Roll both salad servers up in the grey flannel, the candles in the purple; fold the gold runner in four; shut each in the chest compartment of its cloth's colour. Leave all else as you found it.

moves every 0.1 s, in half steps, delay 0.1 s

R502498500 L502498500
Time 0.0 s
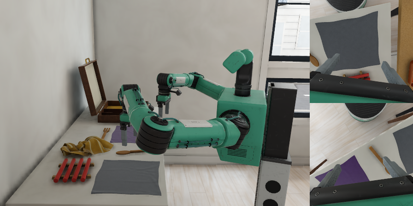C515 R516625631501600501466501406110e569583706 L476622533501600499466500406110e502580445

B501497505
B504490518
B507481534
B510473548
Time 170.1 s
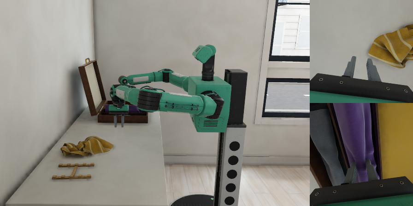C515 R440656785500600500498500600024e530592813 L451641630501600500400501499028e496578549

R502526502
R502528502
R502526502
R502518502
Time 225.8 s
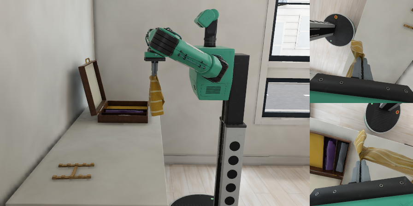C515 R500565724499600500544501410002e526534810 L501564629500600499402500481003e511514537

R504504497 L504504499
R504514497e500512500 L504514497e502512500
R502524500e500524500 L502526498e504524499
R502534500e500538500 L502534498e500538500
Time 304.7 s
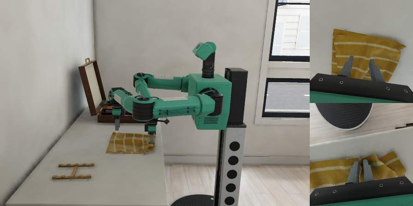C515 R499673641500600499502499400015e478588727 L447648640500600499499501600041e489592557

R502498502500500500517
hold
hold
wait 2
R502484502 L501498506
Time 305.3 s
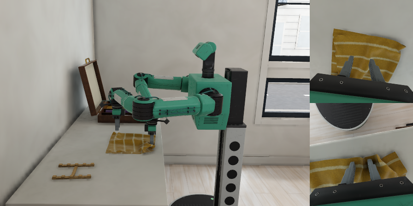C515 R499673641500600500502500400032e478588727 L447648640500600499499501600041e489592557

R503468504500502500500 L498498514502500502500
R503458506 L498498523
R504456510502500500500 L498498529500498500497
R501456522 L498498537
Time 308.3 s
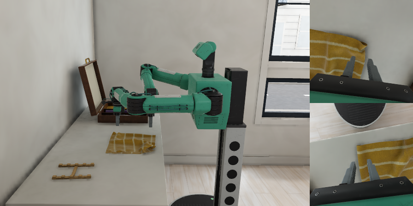C515 R497657678500600500501500400029e488577767 L443654677500600500498500600032e480595591

R497518492 L507524495500502500500
R495524493498500502500 L507530495
R497526492 L508534497
R499528494 L508534497
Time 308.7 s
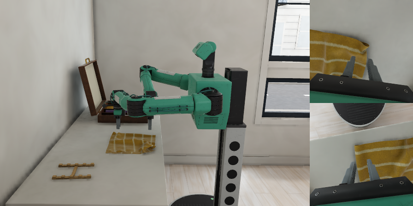C515 R496661676500600500501500400029e487579765 L444660676500600500499500600032e480598590

R499528496 L506532497
R500530498 L504532497
R500532498 L502532500
R502530498 L502530500
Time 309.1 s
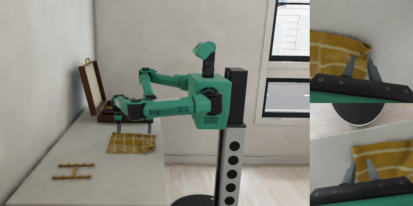C515 R495668676500600500501500400029e486584764 L445668676500600500499500600032e480602590

R502524500 L502524500e501508504
R502516500 L502514500500500500497
L502508498
hold
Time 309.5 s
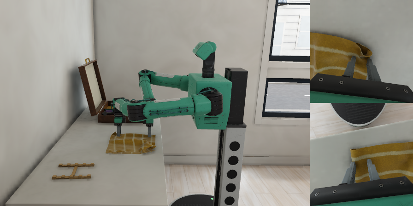C515 R495673676500600500501500400029e485588763 L445672676500600500499500600029e480604590

hold
L502496500
hold
hold
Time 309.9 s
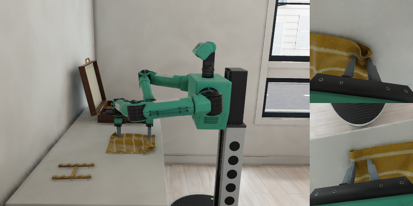C515 R495673676500600500501500400029e485588763 L445673676500600500499500600029e480605590

R502500500
R502502500 L502502500
R502504498 L502504500
R502504498 L502504498
R502504500 L502504498
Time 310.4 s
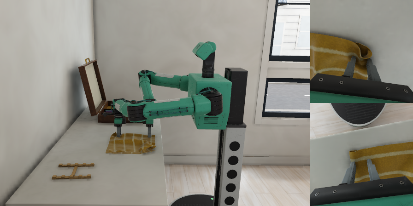C515 R495674676500600500501500400029e485588763 L445674676500600500499500600029e480605590

R502504500 L502506500
R500504500 L502506500
R500504498 L502506498
R501506496500500500494 L503506495500500500495
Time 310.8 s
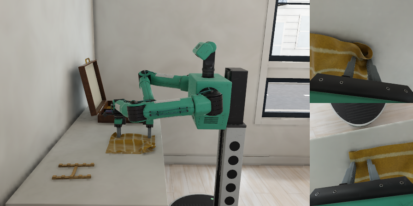C515 R495675676500600500501500400029e485589763 L445674676500600500499500600029e480605591

R501504494 L503506493
R501504494500500500490 L501506492500500500490
R501504494 L501504494
R501504494500500500490 L501504494500500500495
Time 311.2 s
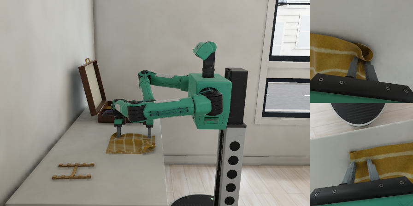C515 R495675675500600500501500400029e485589762 L445674675500600500499500600019e480605590

R501504494 L503504493
R501502494500500500490 L503504493500500500496
R501504492 L503504491
R501504492500500500495 L502504489500500498495
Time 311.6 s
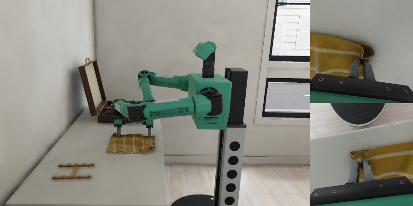C515 R495675674500600500502500400010e484589761 L445674674500600500499500600010e480605589

R501504494500500500495 L501504492500500498495
L501504496500500500500
R502502498 L502506498
hold
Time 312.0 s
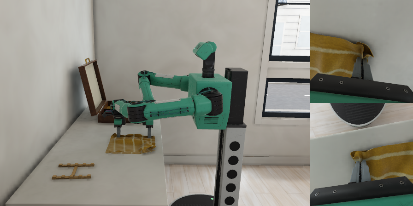C515 R495675673500600500502500400003e484589760 L445674673500600500499500600003e481605588

R502504500
R502504500 L502504498
hold
hold
hold
L502506498
hold
L502504498
hold
hold
L502506498
hold
L502504498
hold
R502506500
L502506498
R502504500
hold
L502504498
hold
hold
hold
L502506498
hold
hold
L502504498
hold
L502506498
hold
hold
L502504498
hold
L502506498
hold
hold
L502504498
hold
L502506498
hold
hold
L502504498
hold
L502506498
hold
hold
L502504498
hold
L502506498
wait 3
R504494499 L502494498
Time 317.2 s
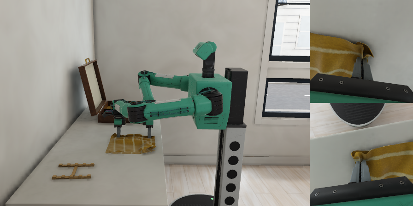C515 R495675673500600500502500400002e484589760 L445674673500600500499500600003e481606588

R504482499 L500482498
R504466497 L500466498
R506454497 L501454496
R505450493 L501450494
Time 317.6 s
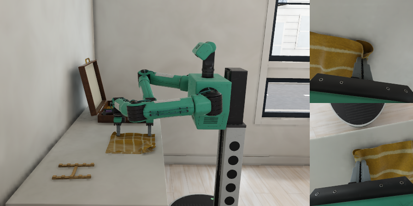C515 R495669673500600500502500400002e484587761 L444669673500600500499500600003e481604588

R501452492 L501452492
R500454490 L500452490
R500454490 L500452490e501476492
R502452489 L500452490e501472492
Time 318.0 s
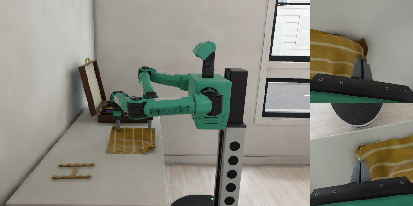C515 R495659671500600500502500400002e485581760 L444659671500600500499500600003e480599586

R502452489 L502452489e500476490
R500452490e502488498 L502452489e501478492
R501454492e504474501 L500452490e499478492
R501454492e506468497 L501454492e499480494
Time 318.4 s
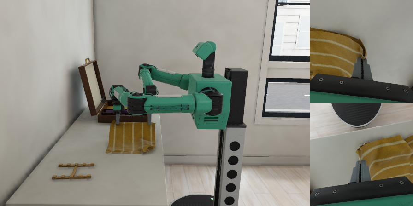C515 R495649669500600500502500400002e486576760 L444648669500600500499500600003e481593583

R500452490e506472497 L501452492e499478494
R501452492e506478499 L501452492e499478494
R501452492e506478499 L501452492e499478496
R501454492e506478497 L501454492e502480498
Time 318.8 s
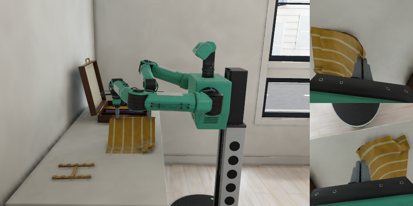C515 R495638667500600500501500400002e487569759 L444638667500600500499500600003e481587582

R501454492e506480497 L500454490e499480496
R501456492e504482497 L501456492e502482498
R503464493e504486497 L501462494e502484500
R501472496e504488499 L501470494
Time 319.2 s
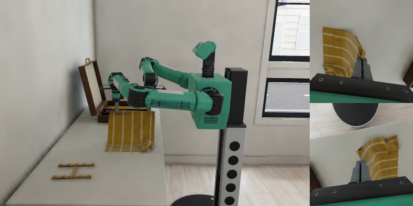C515 R494629665500600500501500400002e488563758 L443629665500600500499500600003e482582581

R501478496 L501478496
L500488498
hold
R502498500
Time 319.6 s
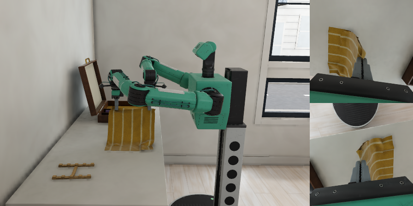C515 R494625665500600500501500400002e489561757 L443625664500600500499500600003e482580581

R502498500
R502498500498500500500
hold
R502496500 L504496499
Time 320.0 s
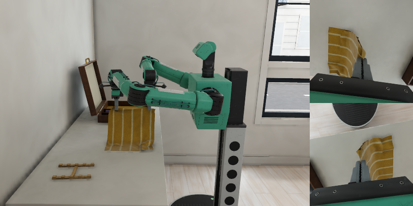C515 R494625665500600499501499400002e489561757 L443625664500600500499500600003e482580581

R502488500e498492498 L504488499e500492500
R504478499e498480498 L502476500e500480500
R504466499e498470498 L502464500e500468502
R504456499e500464500 L502456500e500462502
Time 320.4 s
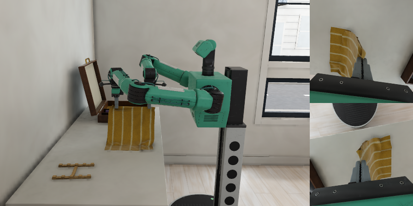C515 R494622665500600499501499400002e489558758 L443621664500600500499500600003e482577581

R502446500e502458500 L502446500e500458502
R502452500e500460500 L502452500e500462502
R502456500e498462500 L502456500e500462502
R502458500e498462500 L502458500502500500500e500460502
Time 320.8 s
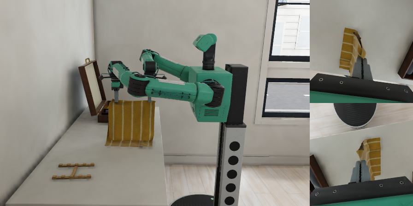C515 R494611664500600499501499400002e489549758 L443611664500600500499500600003e482568581

R502458500e500462500 L502458500e500460502
R502460500e498466500 L502460500e498464502
R504456499e498464500 L504456499e499462504
R504460499e498462500 L504458499e499462504
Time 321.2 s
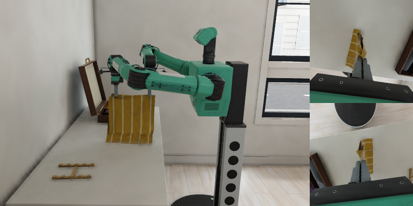C515 R494602664500600499501499400002e489540758 L443602664500600500499500600003e482559580

R502460500e498462500 L502458500e499462504
R502456500e498460500 L502456500e499460504
R502454500e500460500 L502454500e499458504
R504458499e500464500 L504458499e499462504
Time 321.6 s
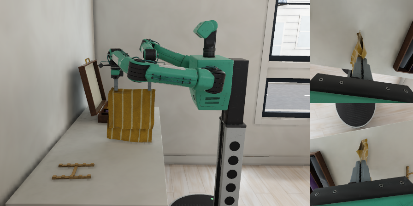C515 R494592664500600499501499400002e489531758 L443592664500600500499500600003e482549580

R502462500e498466500 L504462499e499466504
R502464500e498466500 L502464500e499466504
R502470500e498468500 L502468500e499468504
R504478499e496478499 L502478500e498476502
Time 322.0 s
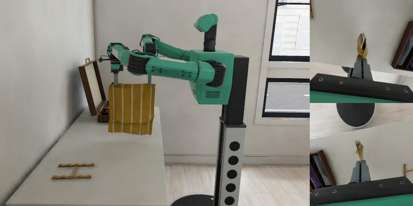C515 R494584664500600499501499400002e489522758 L443584664500600500499500600003e482541580

Re496492501 Le498490502
hold
L502498500
hold
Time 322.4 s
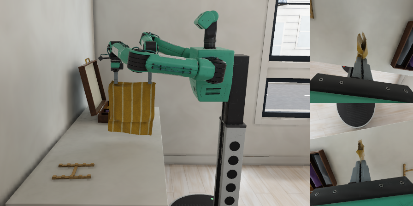C515 R494583664500600499501499400002e489519757 L443583664501600500499500600003e482538580

hold
hold
hold
hold
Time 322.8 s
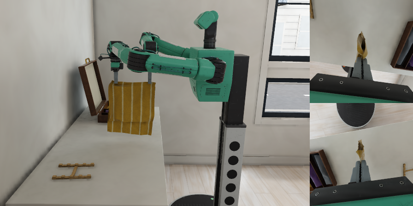C515 R494583664500600499501499400002e489519757 L443583664500600500499500600003e482537580

hold
hold
hold
hold
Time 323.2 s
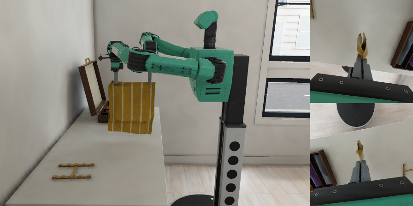C515 R494583664500600499501499400002e489519757 L443583664500600500499500600003e482537580

hold
hold
hold
hold
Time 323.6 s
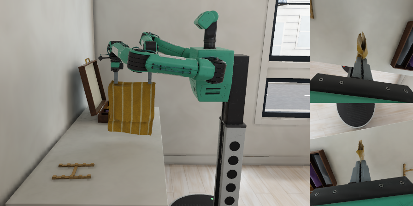C515 R494583664500600499501499400002e489519757 L443583664500600500499500600003e482537580

hold
hold
hold
hold
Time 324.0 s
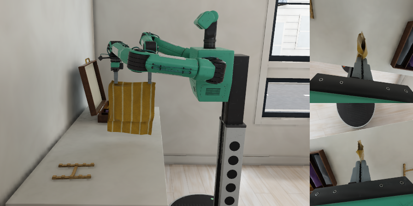C515 R494583664500600499501499400002e489519757 L443583664500600500499500600003e482537580

hold
hold
hold
hold
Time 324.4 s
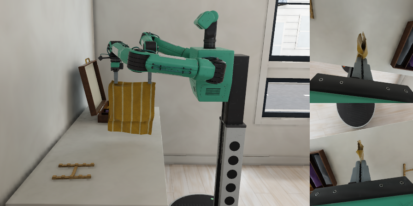C515 R494583664500600499501499400002e489519757 L443583664500600500499500600003e482537580

hold
hold
hold
hold
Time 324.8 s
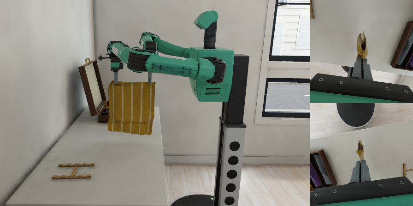C515 R494583664500600499501499400002e489519757 L443583664500600500499500600003e482537580

hold
hold
hold
hold
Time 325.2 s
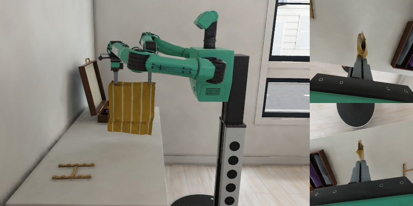C515 R494583664500600499501499400002e489519757 L443583664500600500499500600003e482537580

hold
hold
hold
hold
